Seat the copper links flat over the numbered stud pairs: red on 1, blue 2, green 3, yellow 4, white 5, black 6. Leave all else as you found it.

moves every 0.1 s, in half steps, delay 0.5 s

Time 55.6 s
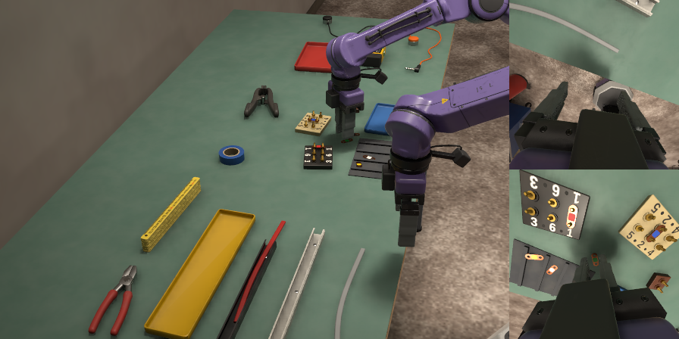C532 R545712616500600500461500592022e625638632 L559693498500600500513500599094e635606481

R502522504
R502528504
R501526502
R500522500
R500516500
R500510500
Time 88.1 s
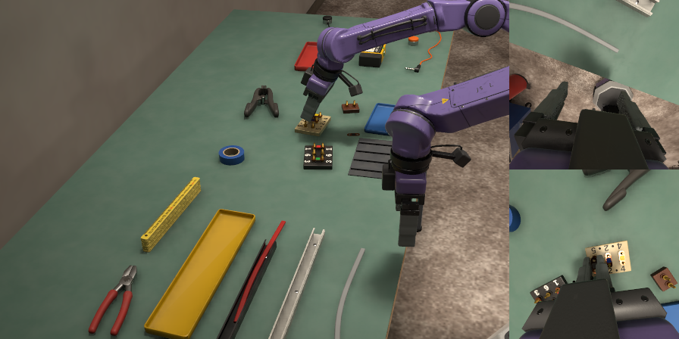C532 R522707632468593515541500591012e623644629 L559693498500600500513500599094e635606481

R500506500
R500514500500498500500
R500516500
R500516500
R500512500
R500512500
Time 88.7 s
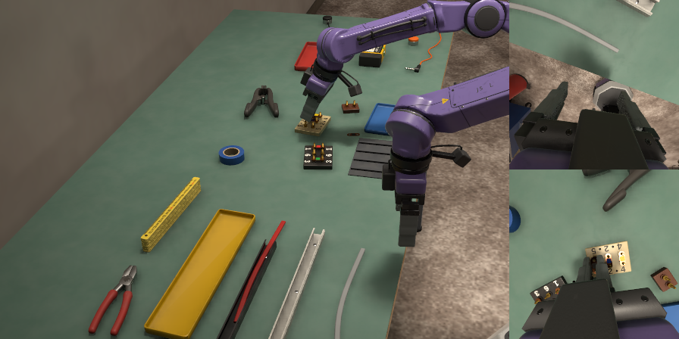C532 R522707632468593515541500591012e623644629 L559693498500600500513500599094e635606481

R500512500
R500512500
R500512500
R500510500
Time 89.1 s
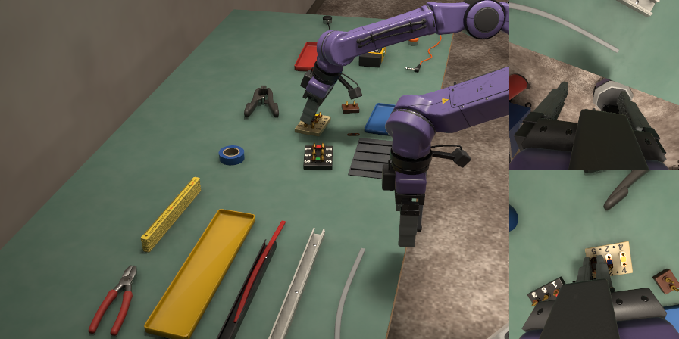C532 R522710632468593515540500592012e623646629 L559693498500600500513500599094e635606481

R500508500
hold
hold
hold
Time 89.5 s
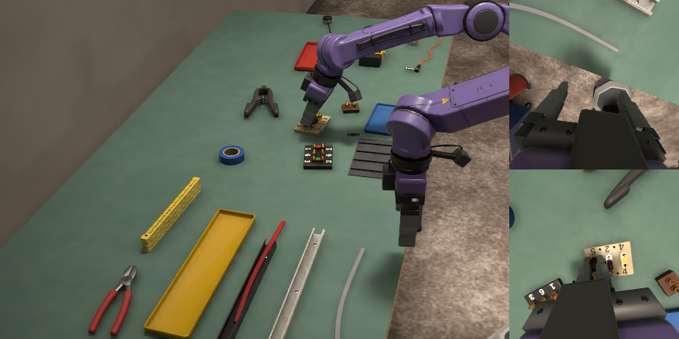C532 R522712632468593515540500592012e623647629 L559693498500600500513500599094e635606481

R500500500500500500510
R500500500500500500505
hold
hold
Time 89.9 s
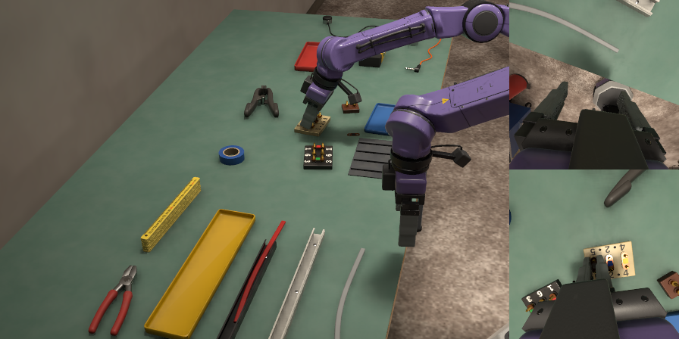C532 R522713632468593515540500592012e622647629 L559693498500600500513500599094e635606481

hold
hold
R504488500
R508476498
R510460497
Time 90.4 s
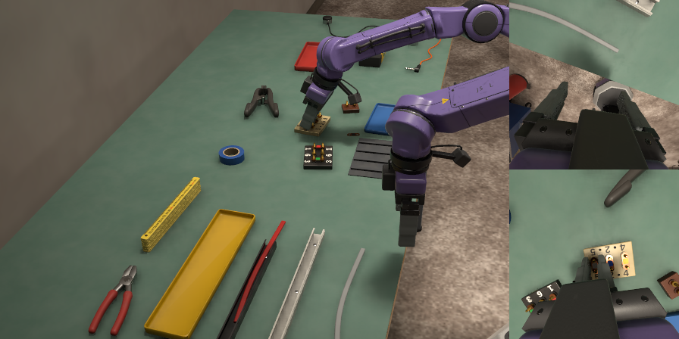C532 R522713632468593515540500592017e622647629 L559693498500600500513500599094e635606481

R513454495
R520464494498496496500
R533480489495490491505
R560498484492480481500
R584506478490470473500e525440539
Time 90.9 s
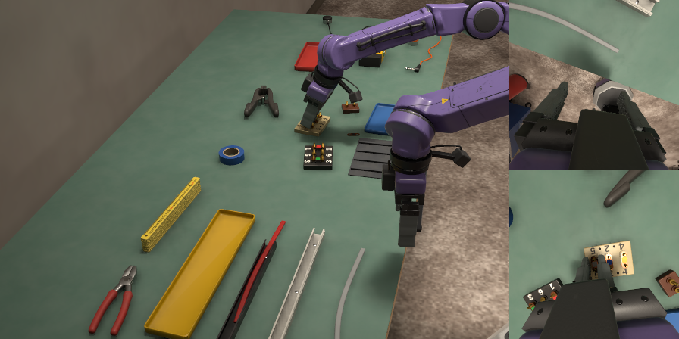C532 R523710632468593515540500592017e623643629 L559693498500600500513500599094e635606481

R601514473491464466500e525446543
R607520471490460464500
R592526474492462464500
R571528480493466465500
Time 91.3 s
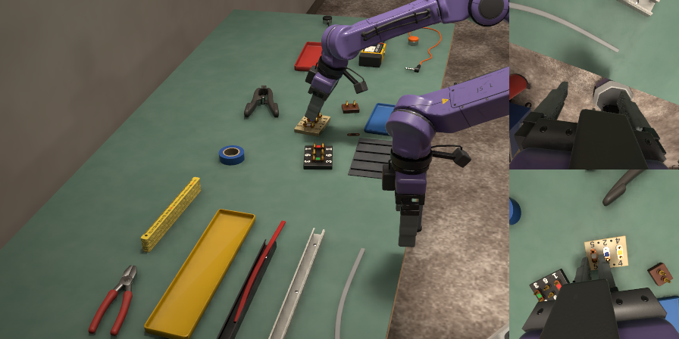C532 R527706630470595512536500593022e625636631 L559693498500600500513500599094e635606481

R545526487497474472500
R526520493499482480500
R514512497499490489500
hold
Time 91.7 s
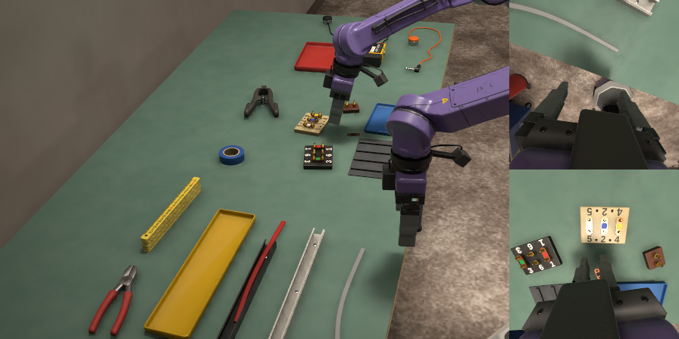C532 R543708626486599503516500599022e629627638 L559693498500600500513500599094e635606481

hold
R500500500
hold
hold
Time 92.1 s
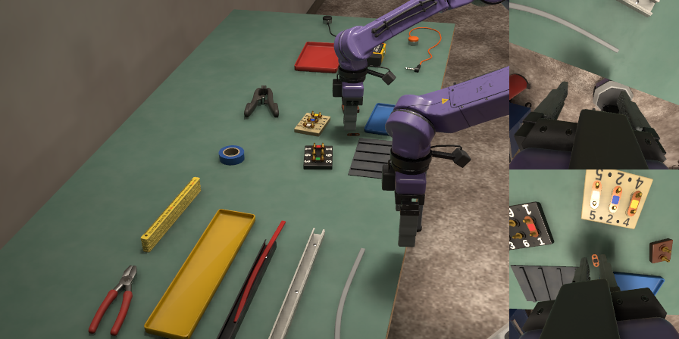C532 R549712625499600500504500600022e628630639 L559693498500600500513500599094e635606481

hold
R501510502500500500496
R501522502
R501528502
R500528500
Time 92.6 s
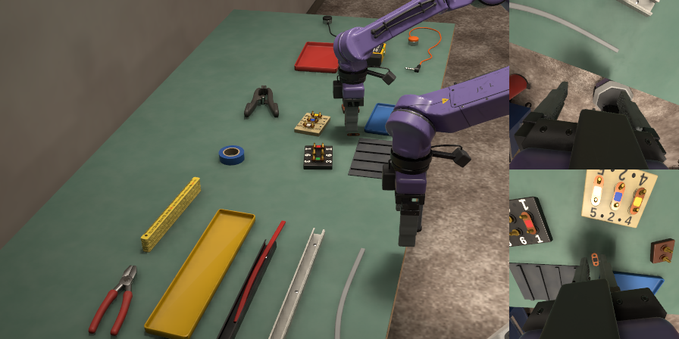C532 R549712625500600500503500600022e628631639 L559693498500600500513500599094e635606481

R500522500
R500516500
hold
R500504500500500500492
hold
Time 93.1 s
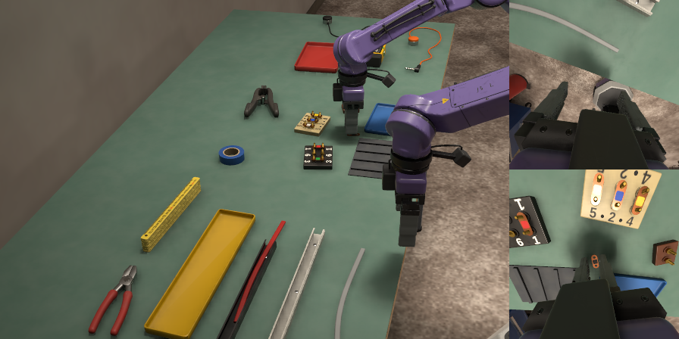C532 R549715625500600500503500600022e627632639 L559693498500600500513500599094e635606481

R500504500501500502500
R500502500502500512500
R500500500502500526500
R500498500501500540500
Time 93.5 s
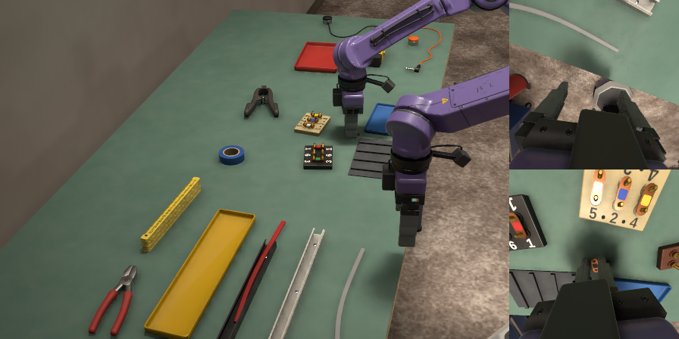C532 R549717625499600500503500600011e627633638 L559693498500600500513500599094e635606481

R501498502501500549500
R503498501502498555500
R504498500503498557500
R506498499501498558500
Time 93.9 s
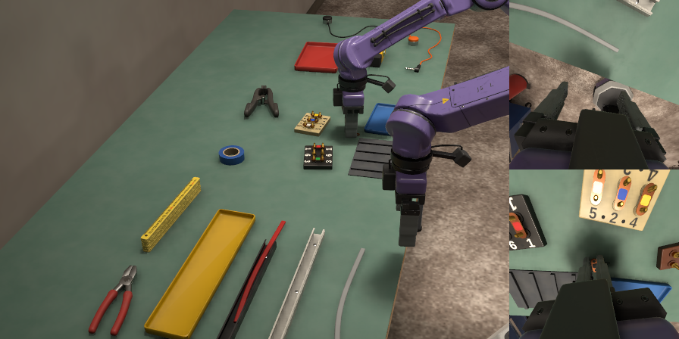C532 R549717625496600501503499600012e628630639 L559693498500600500513500599094e635606481

R504498500502500555500
R505498502501500540500
R504498503
R501492502
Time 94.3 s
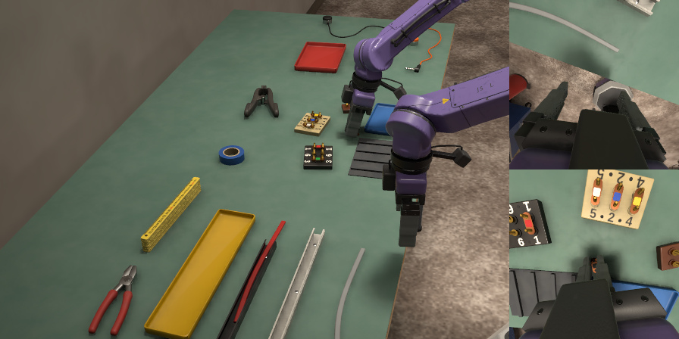C532 R549716625469595502503499600012e636617638 L559693498500600500513500599094e635606481

R501486502
hold
hold
hold
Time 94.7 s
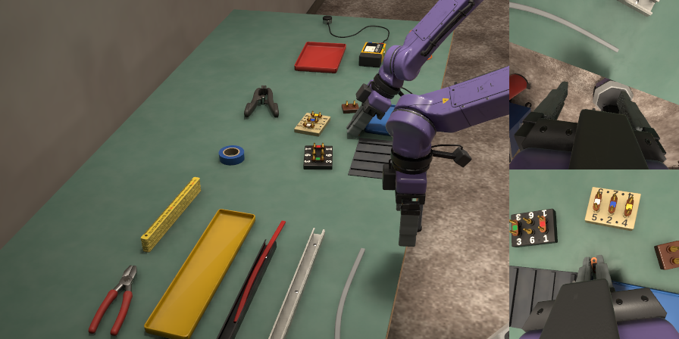C532 R550715624443582502503500600012e640610626 L559693497500600500513500599094e635606481

hold
hold
hold
R494490492501500497500
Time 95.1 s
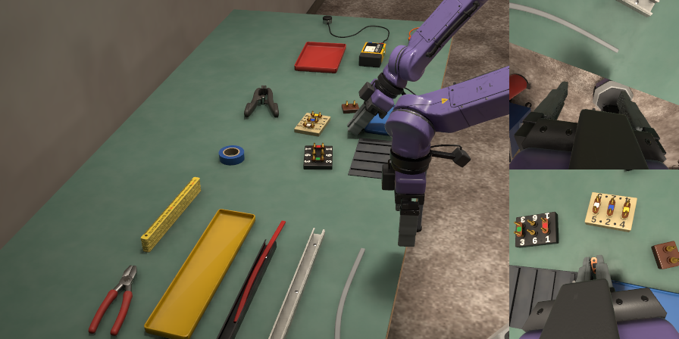C532 R550714625442582502503500600012e641609627 L559693498500600500513500599094e635606481

R484478483500502496500
R463466461500502491500
R444462441499504489500
R429468422499504485500
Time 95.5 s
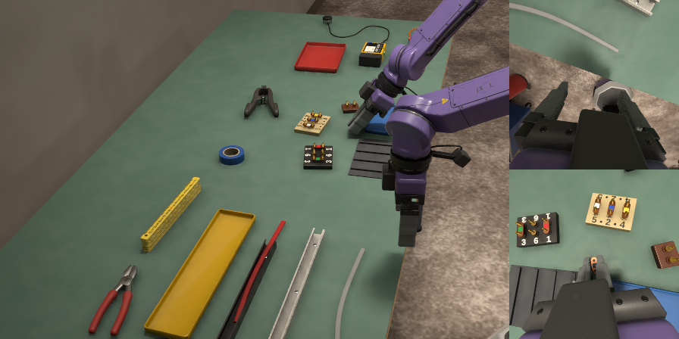C532 R550714625442582502503500600012e641609627 L559693498500600500513500599094e635606481

R421474415499506485500
R419484412499506485500
R420492413499506485500
R430498424497504486500
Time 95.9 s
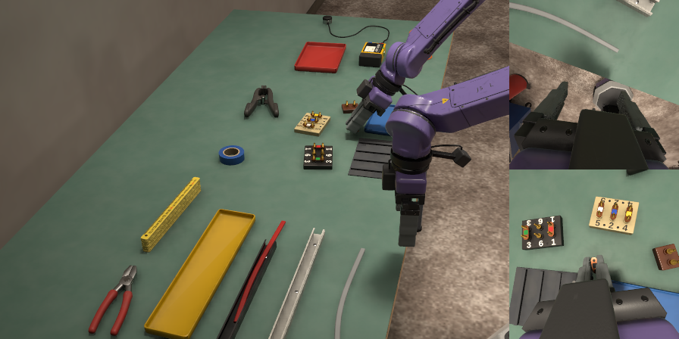C532 R547710621445583503504500600012e640610628 L559693498500600500513500599094e635606481

R444500437498504488500
R462500459498502492500
R478500475499502494500
R490500490
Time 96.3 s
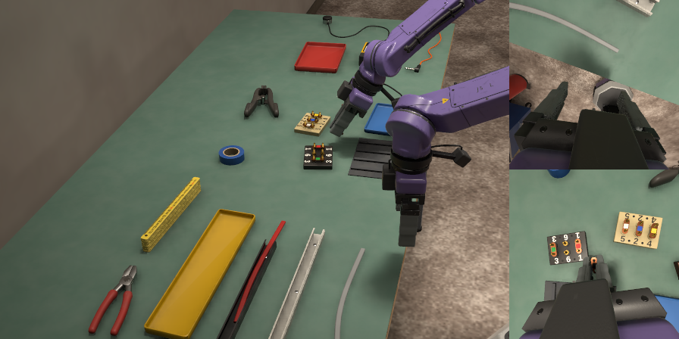C532 R534706608453588504507499600012e632622623 L559693498500600500513500599094e635606481

hold
hold
hold
hold
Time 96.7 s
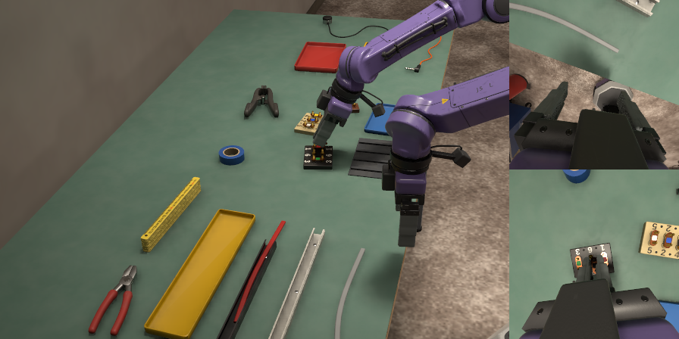C532 R526707598459591504509500600012e626636618 L559693498500600500513500599094e635606481

hold
hold
R501504502
R501508502
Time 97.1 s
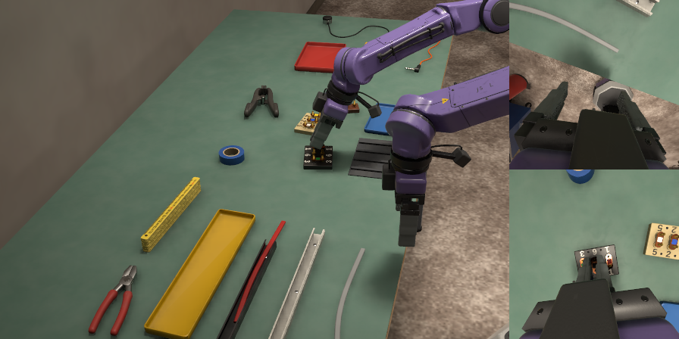C532 R525707597460592504510500600012e625638618 L559693498500600500513500599094e635606481

R502510504499500498500
R501510502
R501510502
R500510500
R500510500
R500510500
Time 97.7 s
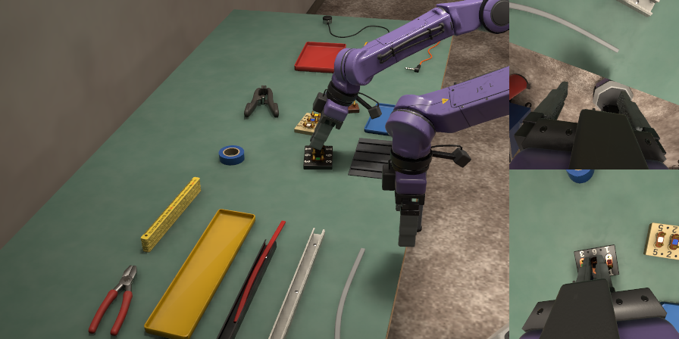C532 R525708597460592504510500600012e625638618 L559693498500600500513500599094e635606481

R500512500
R500514500
R500514500
R500510500
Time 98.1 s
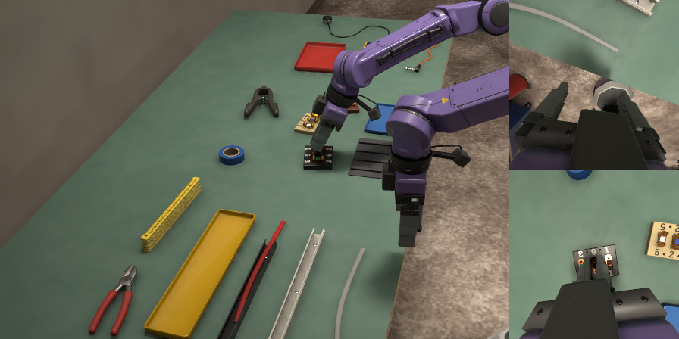C532 R525709598461592504510500600012e625639618 L559693498500600500513500599094e635606481

R500506500
hold
hold
R500500500500500500505
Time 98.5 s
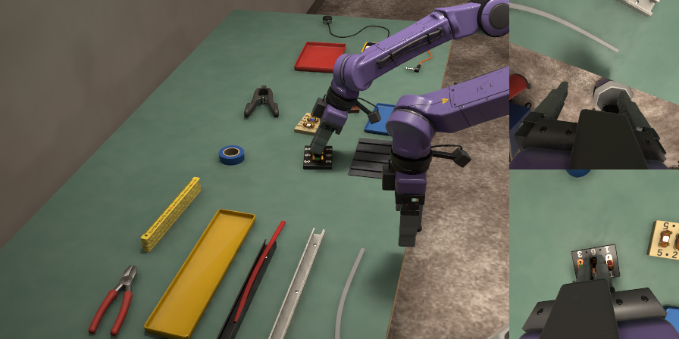C532 R525711597461592504510500600012e625640618 L559693498500600500513500599094e635606481

hold
hold
hold
hold
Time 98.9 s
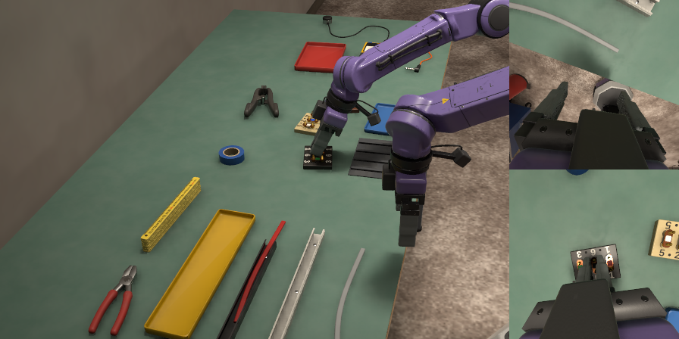C532 R525712597461592504510500600012e625640618 L559693498500600500513500599094e635606481

hold
R504488500
R507476501
R511460499
R515454499
R518452500501496497500e510464515
R522452502501490493540
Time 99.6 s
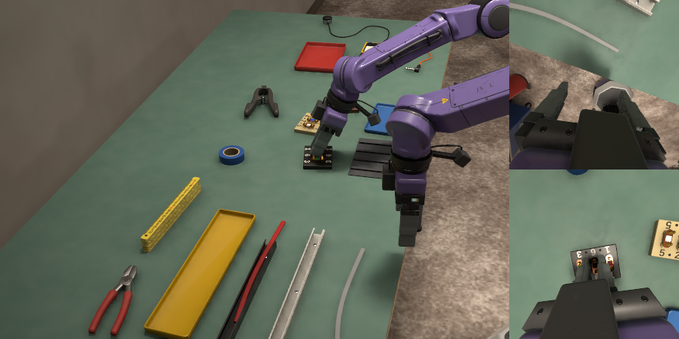C532 R525712597461592504510500600017e625640618 L559693498500600500513500599094e635606481

R530438505499478485540
R540420506499470478540
R542416507500464475540
R538426507501466477540
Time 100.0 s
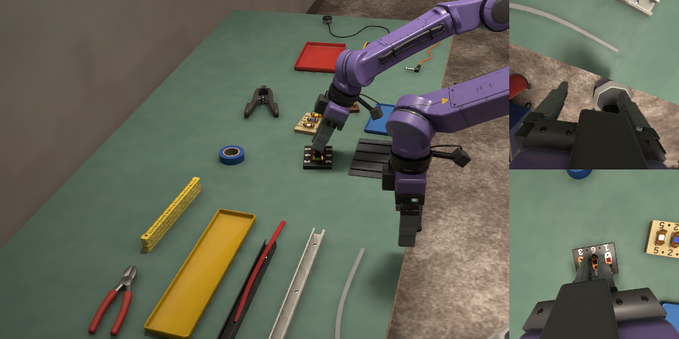C532 R527706597461592504510500600017e627634619 L559693498500600500513500599094e635606481

R528450506501472481540
R518472504501480486526
hold
hold
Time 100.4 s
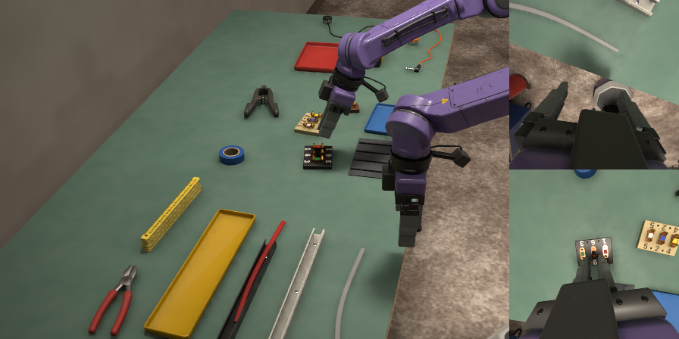C532 R532696598468595500498500600017e628629624 L559693498500600500513500599094e635606481

hold
hold
hold
hold
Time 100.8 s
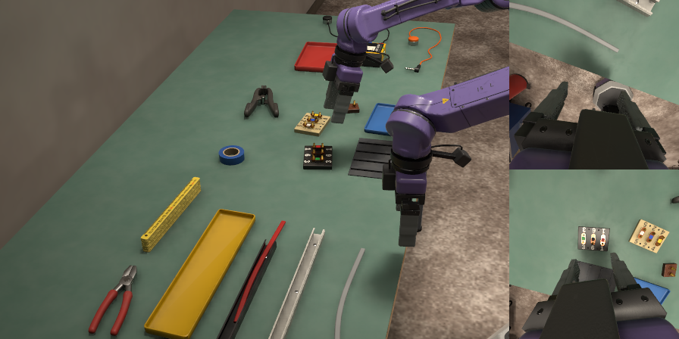C532 R536688599478597497483499599060e628629625 L559693498500600500513500599094e635606481

hold
hold
hold
hold
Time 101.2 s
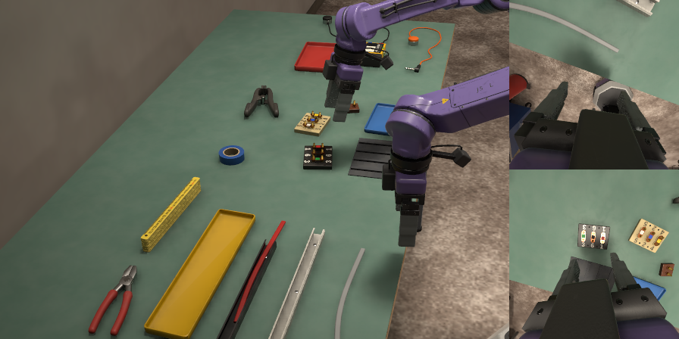C532 R536688599479598497482500598060e628629625 L559693498500600500513500599094e635606481

hold
hold
hold
hold
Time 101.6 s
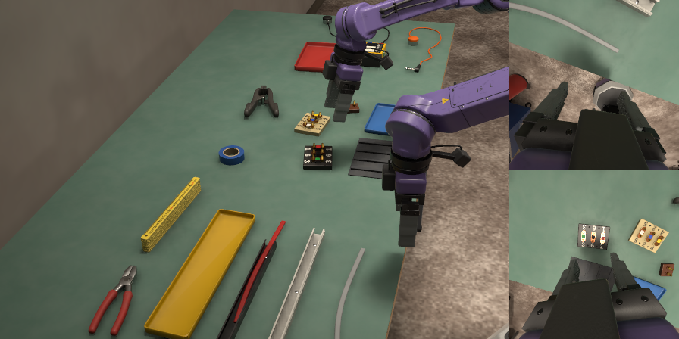C532 R536688599479598497482500598060e628629625 L559693498500600500513500599094e635606481

hold
hold
hold
hold
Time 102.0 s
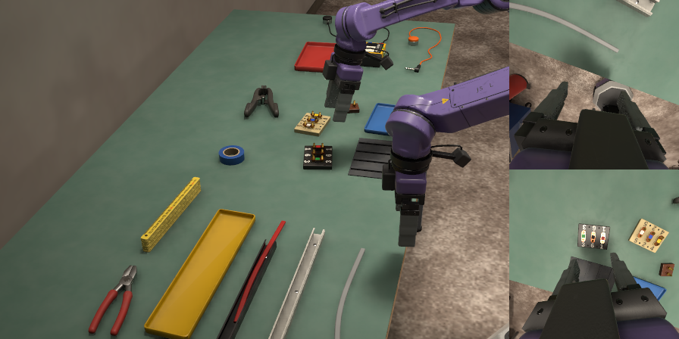C532 R536688599479598497482500598060e628629625 L559693498500600500513500599094e635606481

done
